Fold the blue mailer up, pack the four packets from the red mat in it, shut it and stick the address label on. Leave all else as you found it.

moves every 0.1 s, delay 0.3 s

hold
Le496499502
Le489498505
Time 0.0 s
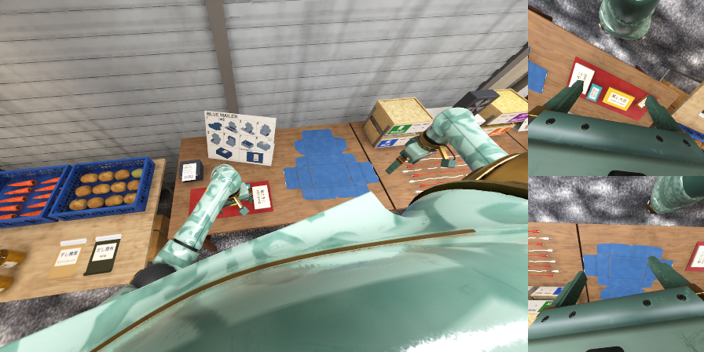C560 R632642342500600500407500464110e620577272 L471668313499600500407499462110e444607246 E478559

Le485497507
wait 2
R500499499 L500499499
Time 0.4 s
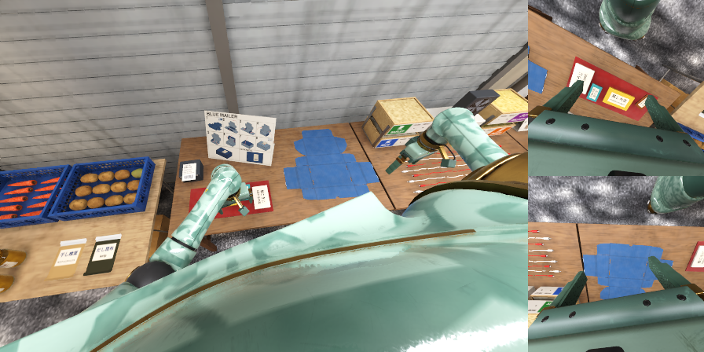C560 R632642342500600500407500464110e620576272 L471667313499600500407499462110e440606248 E478559

hold
hold
hold
B500499500
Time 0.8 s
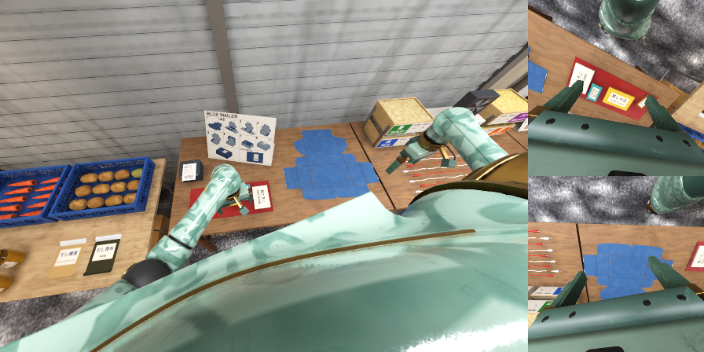C559 R632642342500600500407500464110e620576272 L471667313499600500407499462110e439606248 E478559

B501496499
B501492497
B501488495
B502484494
B503480493
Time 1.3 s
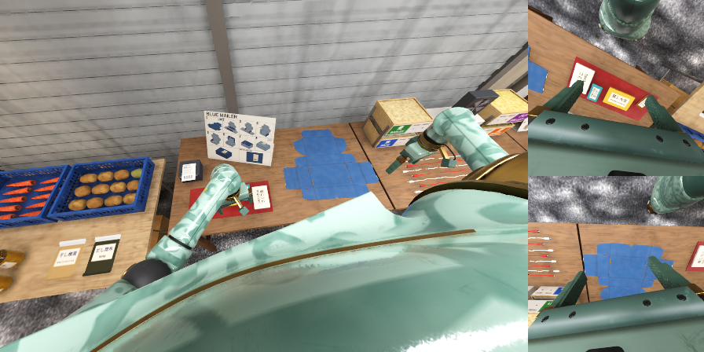C559 R632642342500600500407500464110e620576272 L471667313499600500407499462110e440606248 E478559

B503476492
B503473491
B504470489
B504467488
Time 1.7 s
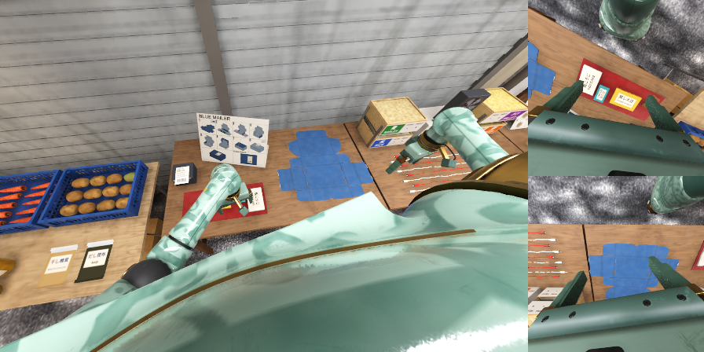C559 R632642342500600500407500464110e620576272 L471667313499600500407499462110e440606248 E478559

B504464487
B505461486
B505459485
B505457485
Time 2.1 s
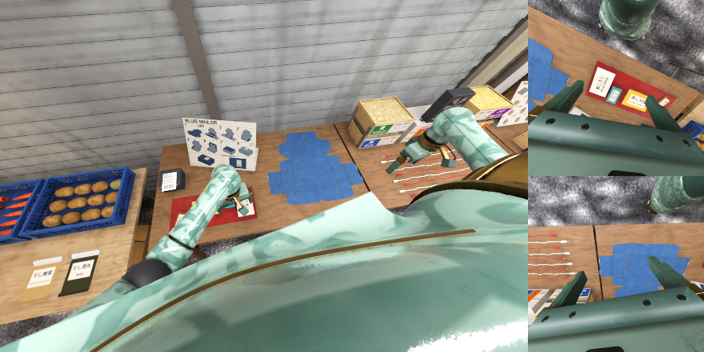C559 R632642342500600500407500464110e620576272 L471667313499600500407499462110e440606248 E478559

B505455484
B505454484
B506453483
B506453483
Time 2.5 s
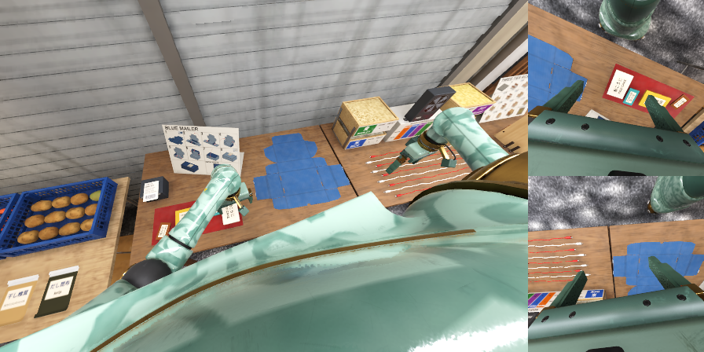C560 R632642342500600500407500464110e620576272 L471667313499600500407499462110e440606248 E478559

B506452483
B505452483
B505453483
B505454484
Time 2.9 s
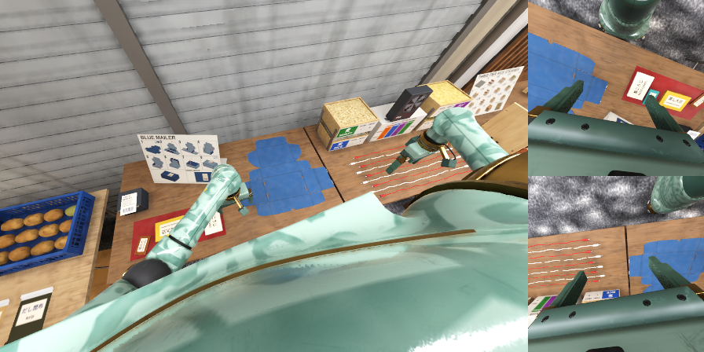C560 R632642342500600500407500464110e620576272 L471667312499600500407499462110e440606247 E478559

B506454484
B506456484
B505458485
B504461486
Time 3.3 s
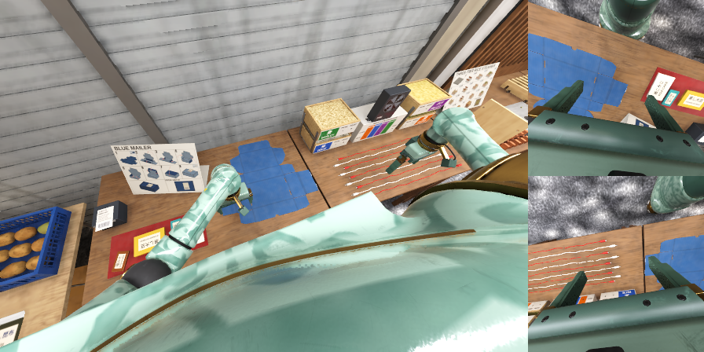C559 R632642342500600500407500464110e620576272 L471667313499600500407499462110e439606248 E478559

B504463487
B504465487
B504467488
B504471490
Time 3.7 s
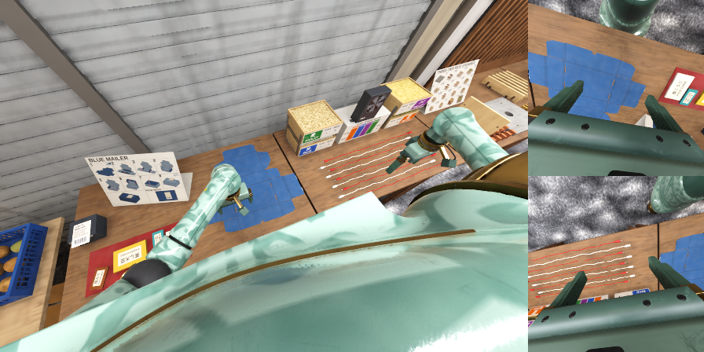C560 R632642342500600500407500464110e619576272 L470667312499600500407499462110e439606248 E478559

B504475491
B503478492
B502482494
B502486495
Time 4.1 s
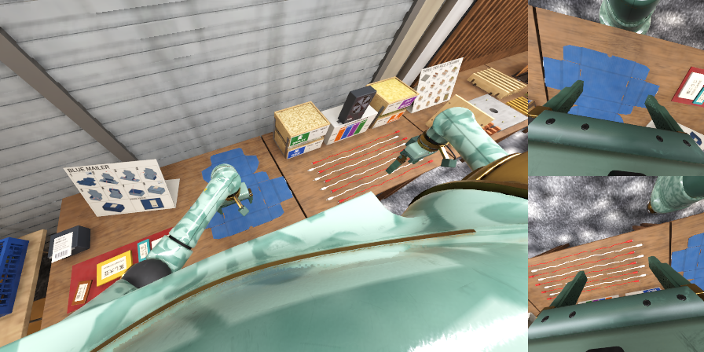C560 R632642342500600500407500463110e619576271 L470667312499600500407499462110e439606247 E478559

B501490496
B501493498
hold
hold
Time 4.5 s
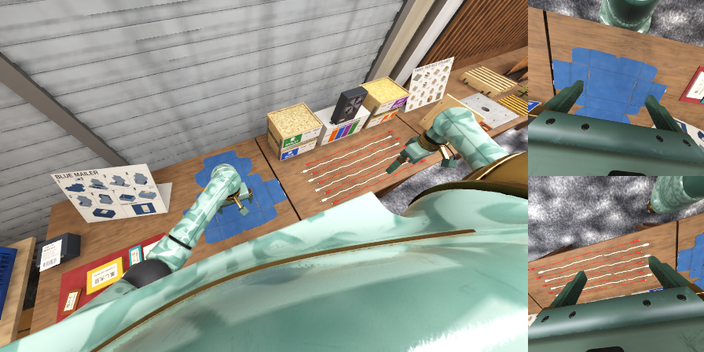C560 R632642342500600500407500464110e619576272 L470667313499600500407499462110e439606248 E478559

hold
hold
hold
hold
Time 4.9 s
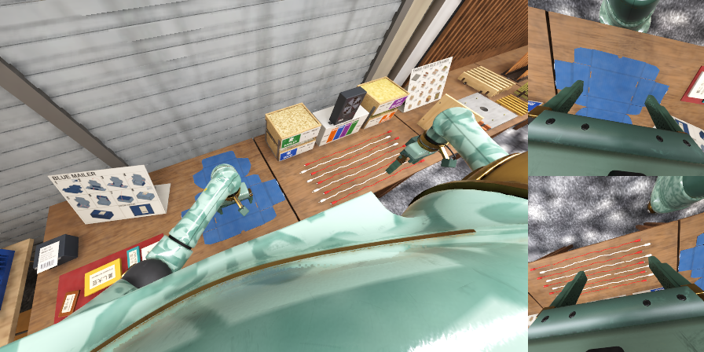C560 R632642342500600500407500464110e620576272 L471667313499600500407499462110e440606248 E478559

E503498
E521487
E548471
E573456
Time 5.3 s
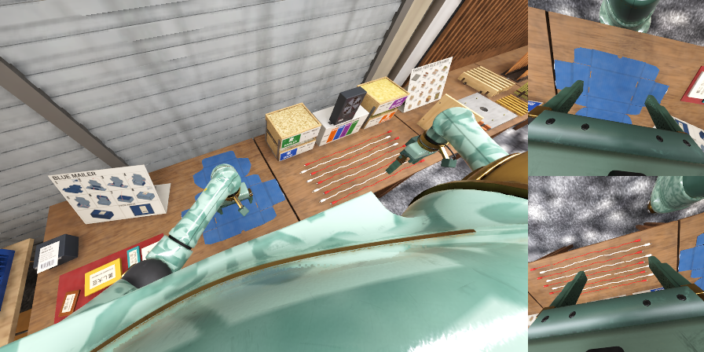C559 R632642342500600500407500464110e620576271 L471667313499600500407499463110e439606248 E478559

E581451
E566460
hold
hold
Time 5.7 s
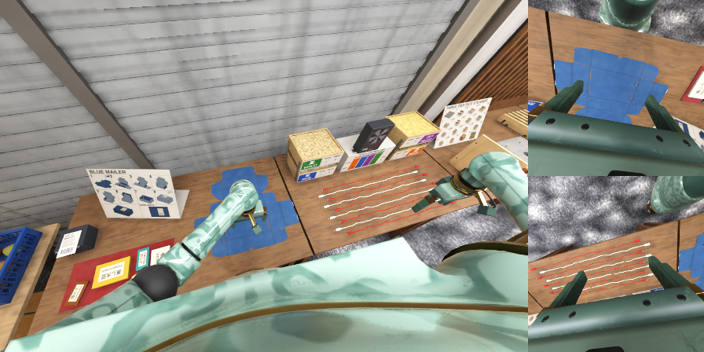C551 R655645304500600500401500488110e626579239 L491670315499600500401499486110e445609260 E492551

hold
hold
hold
hold
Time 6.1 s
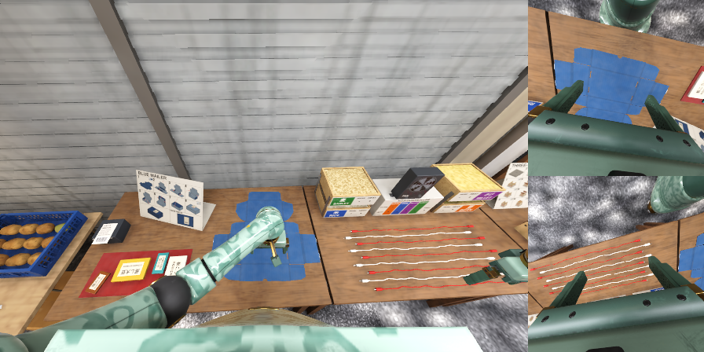C546 R664646281500600500400500501110e626581221 L503672314499600500400499500110e450610266 E500546

hold
R476496511 L498493497500508500500
R452492523 L496485495500516500489
R441491527 L495482494500520500500
R440491527501500500500 L494483495500520500478
R440491528e501501514 L495484494500519500500
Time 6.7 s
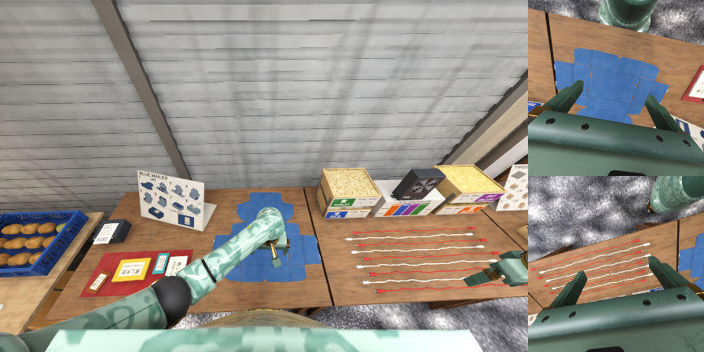C546 R657646284500600500400500501110e625581220 L502670314499600501400499508110e448611266 E500546

R441491528e501502521 L497483494500519500487
R441491528e500503526 L497483494499519500500
R441491528501500501497e497507530 L496483495499519500487
R440490528e492511535 L495483495500520500500
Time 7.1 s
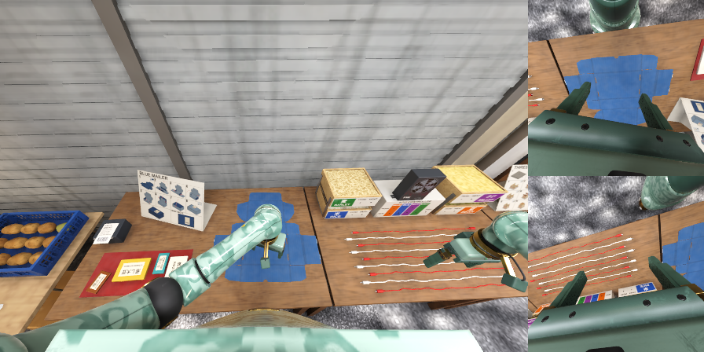C546 R632643296501600500400501501110e626581226 L501662311500600501407499536074e444611266 E500546

R440490528e486515538 L495483494500520500487
R439490528e481517541 L496483494500519500500
R441491528501499500500e477517542 L495484494499519500487
R441491527e473516543 L496483494499519500500
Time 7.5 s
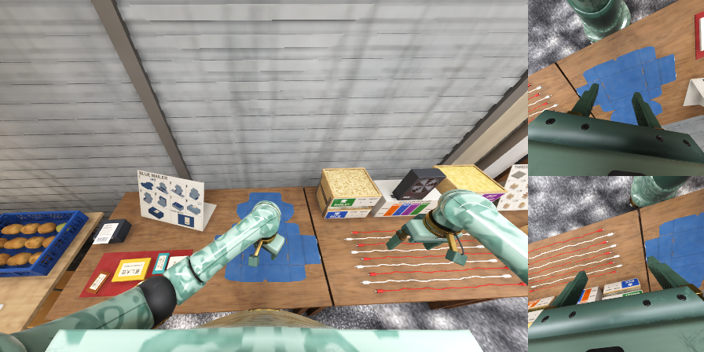C546 R607639307500600500400500502107e623585240 L499655309500600501422499562048e441611267 E500546

R441490527501499501497e470513544 L496483494500519500487
R441490527500500501497e467510544 L496483494500519500500e490494511
R441491526500500500500e463506543 L495483495500519500488e485488520
R441491526e461503541 L495483495499520500500e481482526
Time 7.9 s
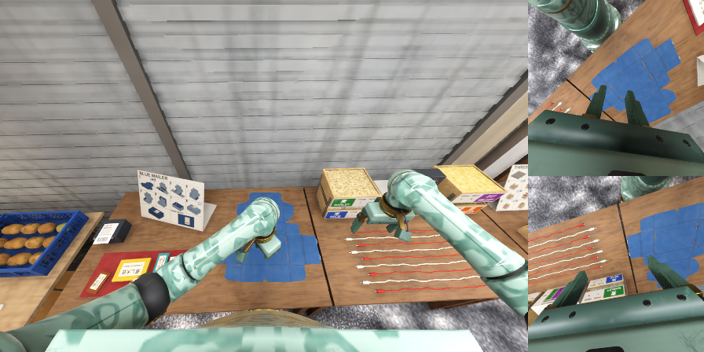C546 R582636319501600500400501501107e612592259 L497647306500600500443500582022e438610268 E500546

R441491527e458501539 L495483494499520500492e482480527
R442491527e455498536 L496483494499519500500e485481524
R442491526501500501500e452495533 L496483493500519500500e487480522
R442491525e449493529 L496483493500518500500e489482518
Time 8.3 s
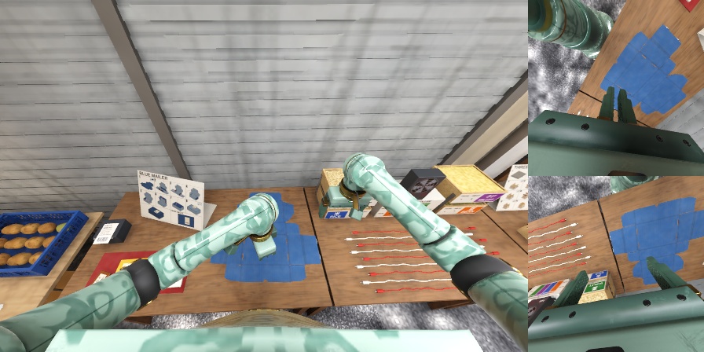C546 R557633331501600499400501501104e595593277 L496640304500600500469500595000e431604278 E500546

R441491525e446490526 L496483494499515500500
R441491525501499500500e444485524 L495483494499509500500e492484515
R446492524e447482519 L496484494e492480517
R466495514 L498490496
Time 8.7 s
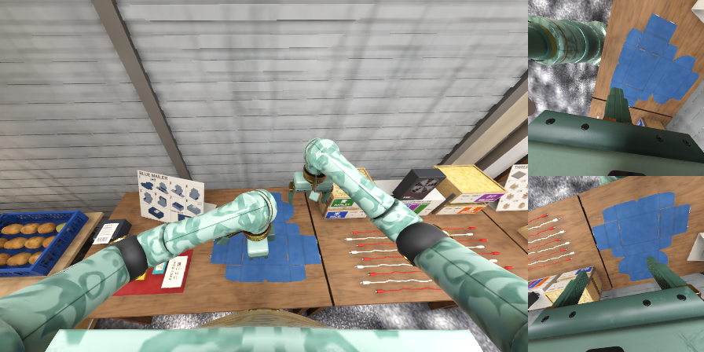C546 R532630342500600499400500501104e573590291 L494633301500600500496500600000e426596285 E500546

R488499504
L502499499
hold
hold
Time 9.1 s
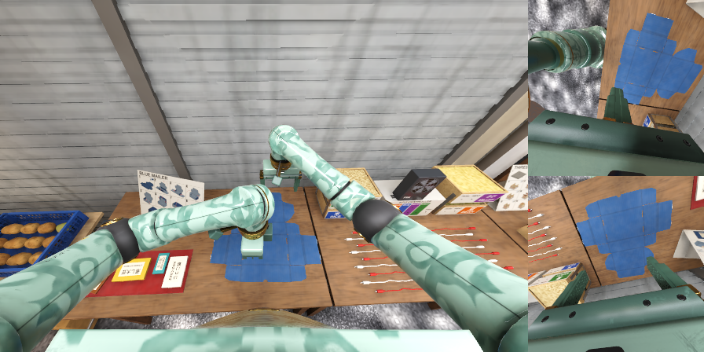C546 R514627350501600499400501500104e559584296 L493628300500600500501500600000e424591290 E500546

hold
L498500500
R500500500
L500499499
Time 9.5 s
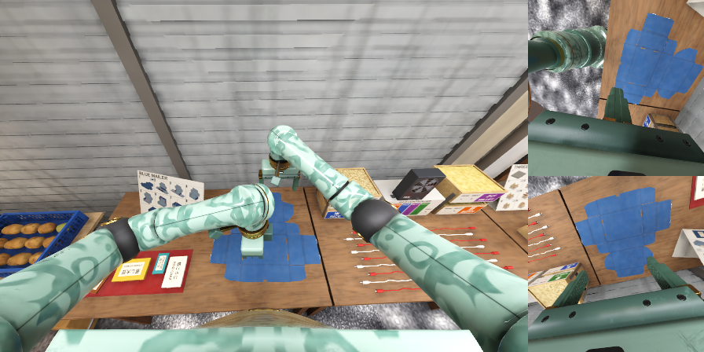C546 R514627351500600500400500500104e558584296 L493628300500600500501500600000e423591290 E500546

hold
hold
hold
R499500500 L500501500
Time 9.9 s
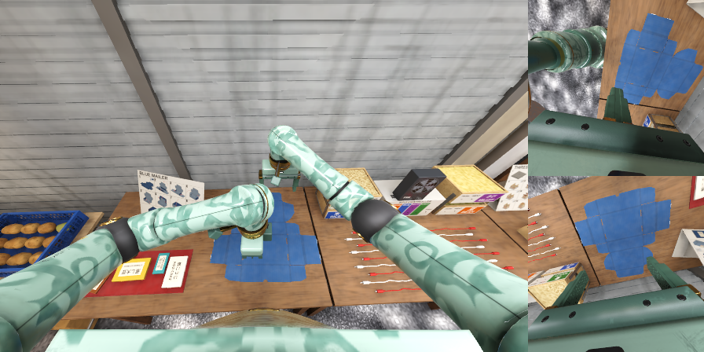C546 R514628351500600500400500500104e558584296 L492627300500600500501500600000e423591290 E500546

R500503500 L500503500e498497505
R500506499 L500506499e496494509
R500509499e503508501 L500509500e496496510
R500512500e503510502 L500512500e497500509
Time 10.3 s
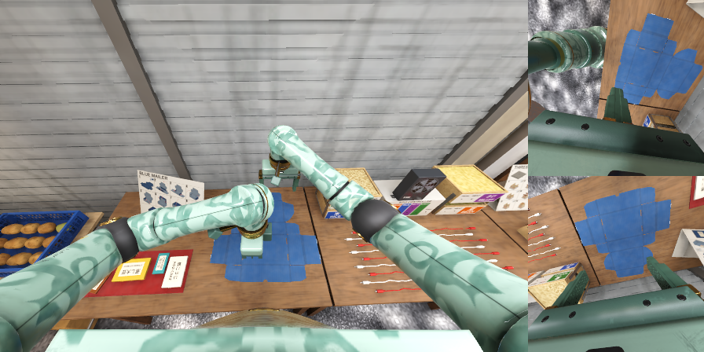C546 R514628351500600500400500500104e558585296 L493628300500600500501500600000e423591291 E500546

R500516500e503514502 L500516500e497505508
R500519500e502518502 L500518500e498508508
R500521500e502520501 L500521499e498511507
R500524499e502521500 L500524499e498513505
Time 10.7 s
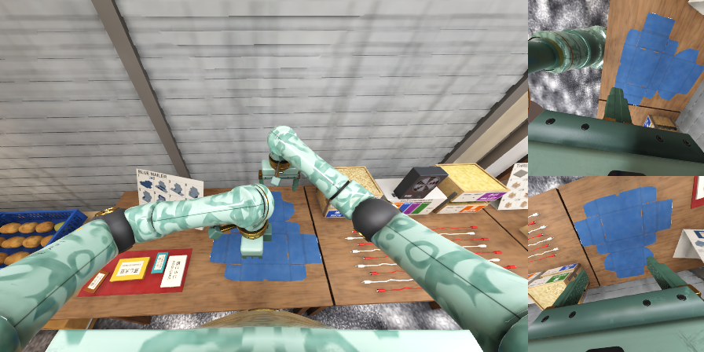C546 R514628351500600500400500501104e559585297 L493628300500600500501500600000e422586294 E500546

R500525499e502521500 L500526500e499515504
R500524499e501521500 L499524500e499515504
R500522500e501521501 L499522500e499515504
R500521500e501520501 L500520499e500515504
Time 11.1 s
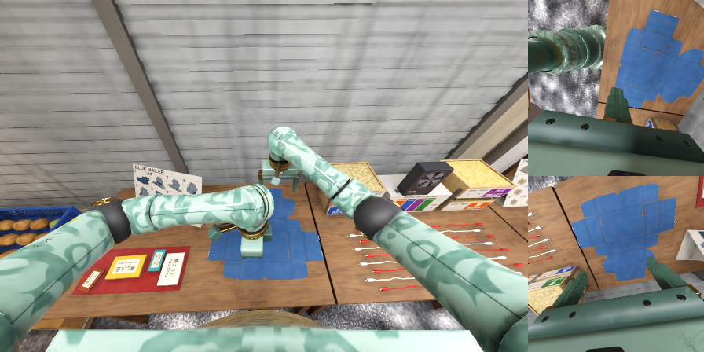C546 R514629350500600500400500500104e560585297 L493629300500600500501500600000e421583296 E500546

R500520500e502520501 L500520499e500515504
R500521499e502520501 L500520500e500516504
R500521499e502521501 L500522500e500517503
R500522500e501521501 L500522499e500517503
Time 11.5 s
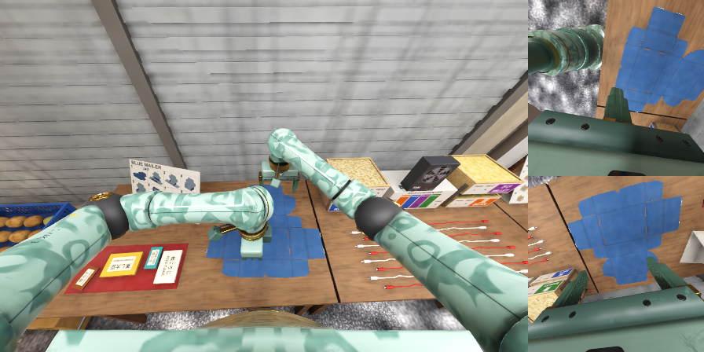C546 R514630350500600500400500501104e560584297 L493629299500600500501500600000e420580298 E500546

R500520500e501520501 L500520499e500516504
R501519500e502520501 L500519500e500516504
R500520499e502520501 L500521500e500517503
R500521499e502520501 L500521499e500517503
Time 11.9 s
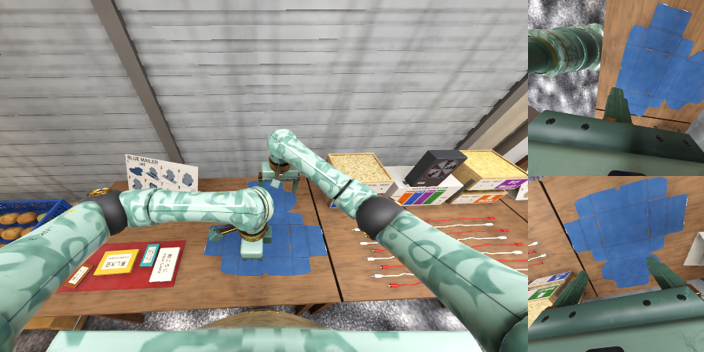C546 R514630350500600500400500501104e561584297 L493630299500600500501500600000e420578299 E500546

R500520500e501520502 L500519499e500516504
R500519500e501520502 L500519500e501516504
R500520499e502520502 L500520500e501516504
R500520499e502520502 L500520500e501517504
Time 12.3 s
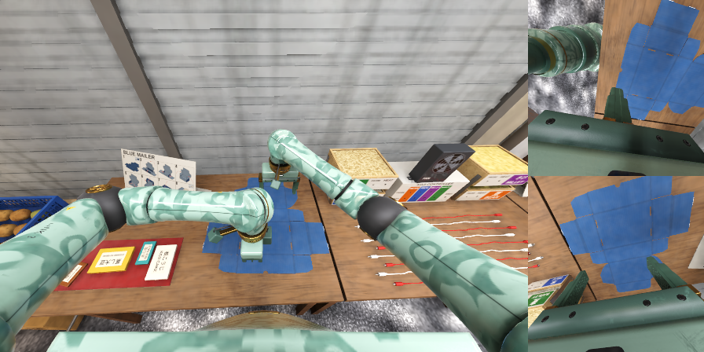C546 R514630349500600500400500501104e561584297 L493630298500600500501500600000e420576300 E500546

R500520500e502520502 L500519499e501517504
R500521500e502521502 L500521499e501518504
R500521500e502521502 L500521500e501518504
R500520499e502521502 L500520500e501517504
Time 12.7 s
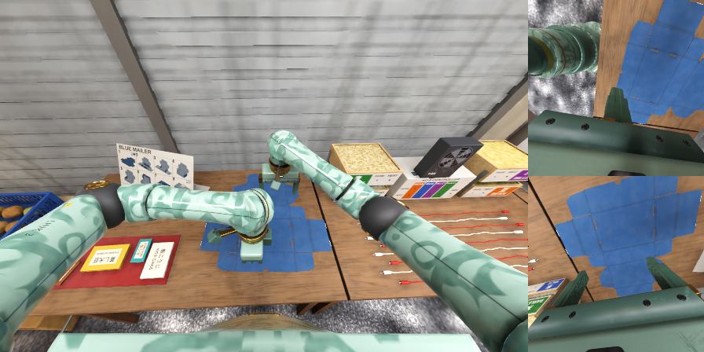C546 R514629348500600500400500500104e562584297 L493629298500600500501500600000e420574300 E500546

R500520499e503520503 L500519499e501517504
R500521499e503520503 L500521499e501518504
R500521500e502521503 L499521500e501517505
R500521500e502521503 L499521500e501517505
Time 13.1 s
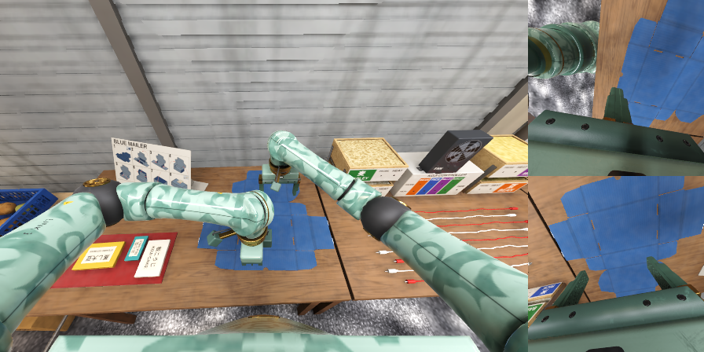C546 R514630347500600500400500501104e563584297 L493629296500600500501500600000e420573301 E500546

R500520500e503520504 L500520500e501517505
R500519500e503520504 L500520500e502517505
R500520499e503521504 L500520499e501518505
R500522499e504521504 L500522499e502519505
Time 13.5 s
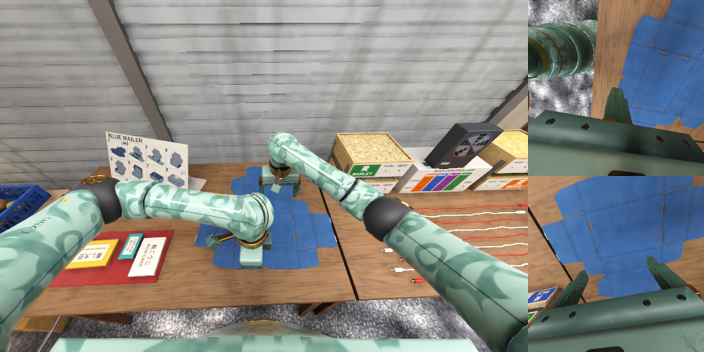C546 R514630345500600500400500501104e565583296 L492630295500600500501500600000e421571301 E500546

R500521500e504521504 L500521500e502518506
R500521500e504520505 L500520500e502517506
R500521499e504520505 L500520499e502517507
R500521499e504520505 L500520500e502517507
